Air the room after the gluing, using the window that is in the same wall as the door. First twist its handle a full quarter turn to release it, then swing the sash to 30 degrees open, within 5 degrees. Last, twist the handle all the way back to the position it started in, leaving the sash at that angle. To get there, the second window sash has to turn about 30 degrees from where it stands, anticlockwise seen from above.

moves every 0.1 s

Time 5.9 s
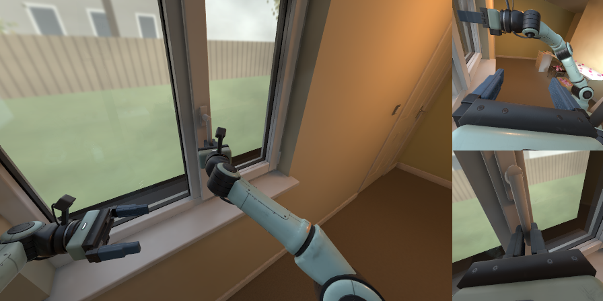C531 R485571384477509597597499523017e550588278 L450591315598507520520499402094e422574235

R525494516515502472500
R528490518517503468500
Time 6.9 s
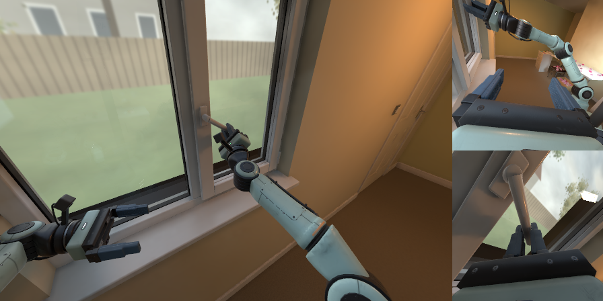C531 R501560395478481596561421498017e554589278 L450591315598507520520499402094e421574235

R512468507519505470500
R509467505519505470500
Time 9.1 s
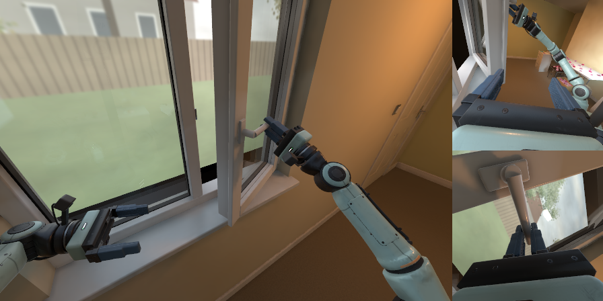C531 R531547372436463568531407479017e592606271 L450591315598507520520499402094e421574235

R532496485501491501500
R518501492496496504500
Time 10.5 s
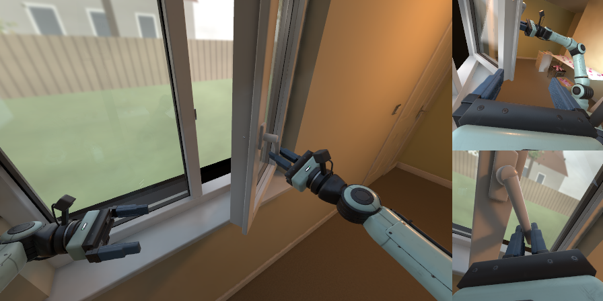C531 R535566359443495582574452548018e591585241 L450591315598507520520499402094e421574235

R484515472468497519500
R483511471468497520500
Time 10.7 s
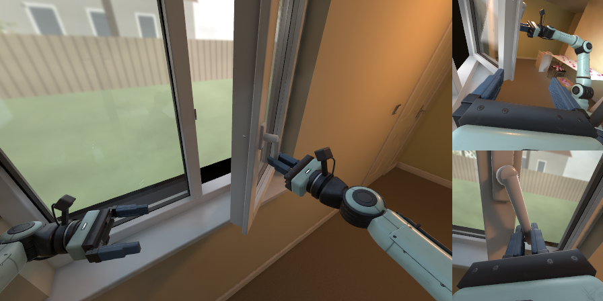C531 R534569355443504582577470555018e585579235 L450591315598507520520499402094e421574235

R481509470468497519500e466478476
R482506473472498516500
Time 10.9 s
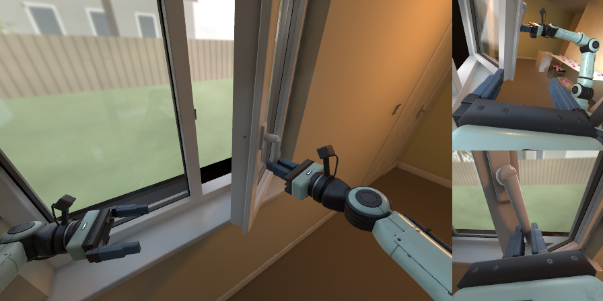C531 R532571351442512580580488559018e578574230 L450591314598507520520499402094e421574235

R484503478478498513500
R488502485486498509500
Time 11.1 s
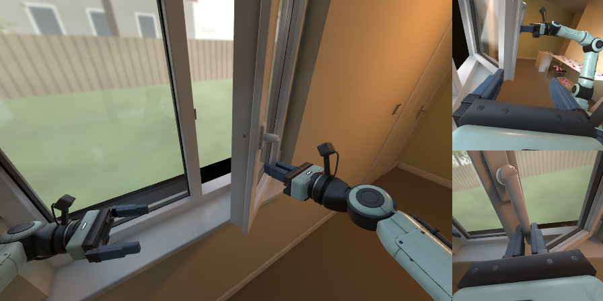C531 R530571348441519579580502560018e576573229 L450591315598507520520499402094e421574235

R491501490
hold
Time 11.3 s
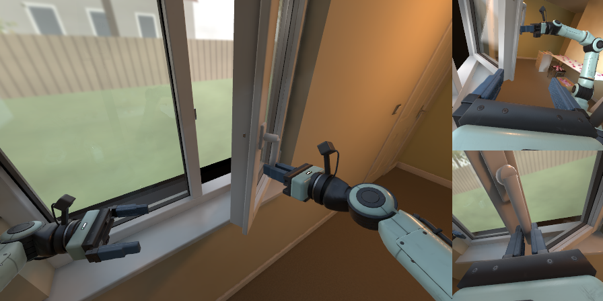C531 R529571347441520578580506560018e575573228 L450591314598507520520499402094e421574234

hold
hold
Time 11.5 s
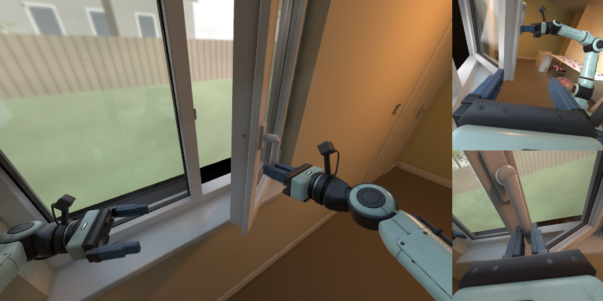C531 R529571347441520578580506560018e576573228 L450591314598507520520499402094e421574234

R496500497502497500512
R499500500506497498524
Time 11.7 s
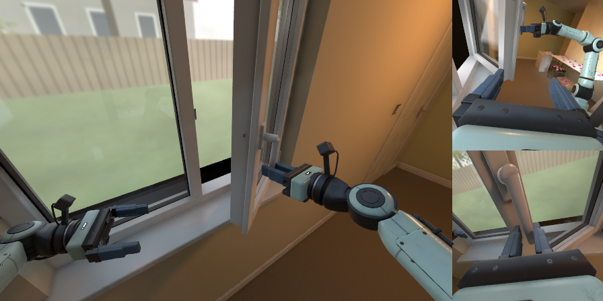C531 R528571347439520577579504561040e576573229 L450591315598507520520499402094e421574235

R502500502507498497500
R505501502
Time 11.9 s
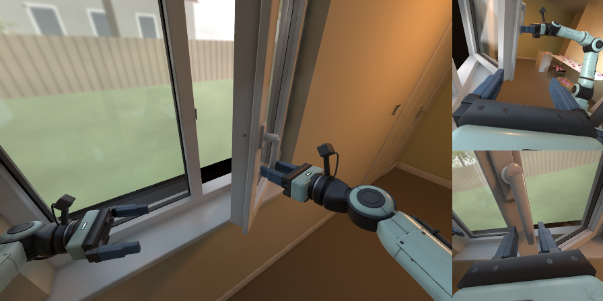C531 R529571348439517578579500562042e577573230 L450591315598507520520499402094e421574235

R510501492
R518501479500500501515
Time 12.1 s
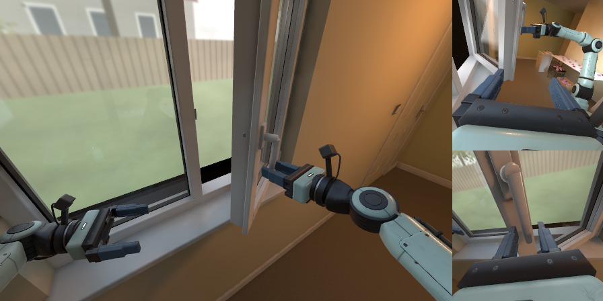C531 R530572347439517577579499562042e578574229 L450591315598507520520499402094e421574235

R528500464
R535499455500500500537
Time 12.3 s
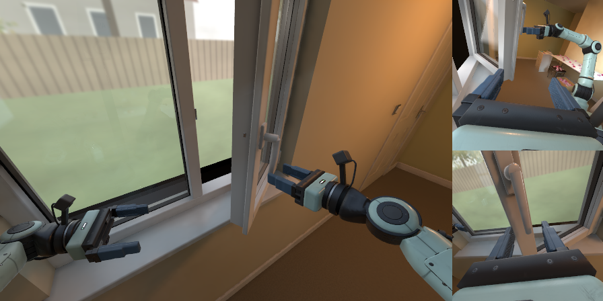C531 R536572340439516578579500562072e585577225 L450591315598507520520499402094e421574235

R534498457
R528499464
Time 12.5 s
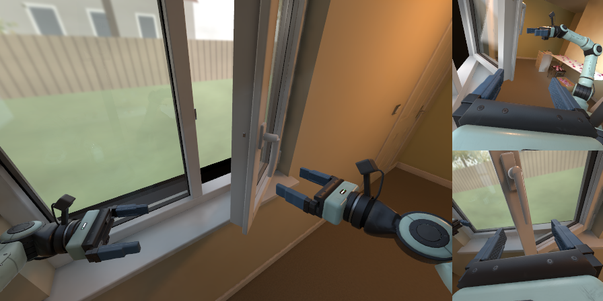C531 R542571333439516578579500561094e590581218 L450591315598507520520499402094e421574235

R516500478
hold
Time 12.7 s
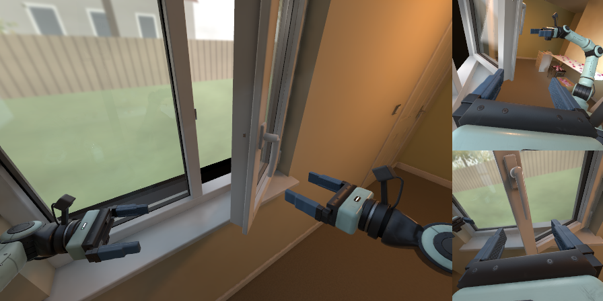C531 R545571329439517578579500562094e593583213 L450591315598507520520499402094e421574235

hold
hold
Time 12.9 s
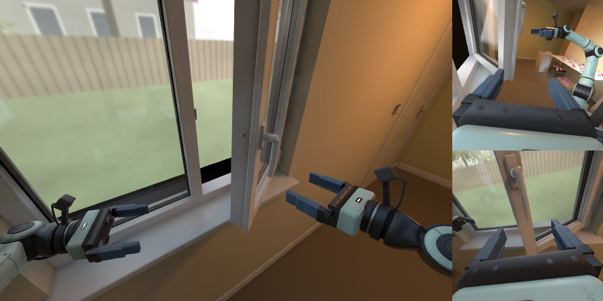C531 R545571329439517578579500562094e593583212 L450591315598507520520499402094e421574235

R500500500
hold
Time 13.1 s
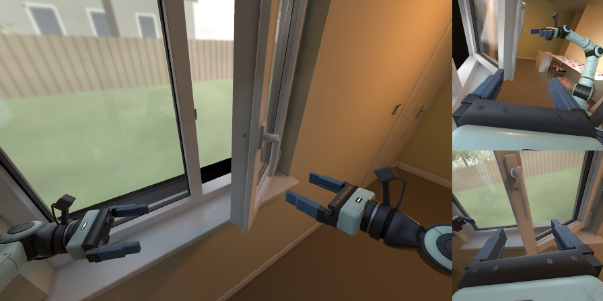C531 R545571328439517577579500562094e593583212 L450591315598507520520499402094e421574235

hold
hold
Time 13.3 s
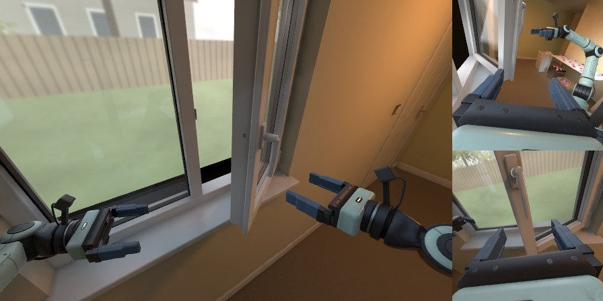C531 R545571328439517577579500562094e593583212 L450591315598507520520499402094e421574235

hold
hold
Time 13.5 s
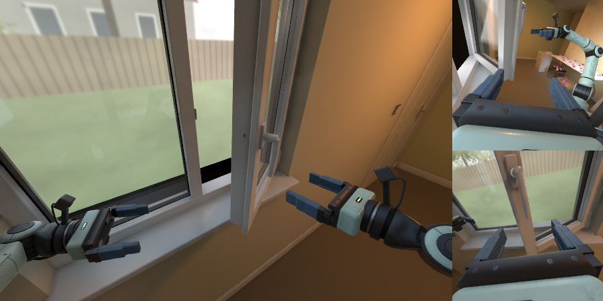C531 R545571328439517577579500562094e593583212 L450591315598507520520499402094e421574235

done
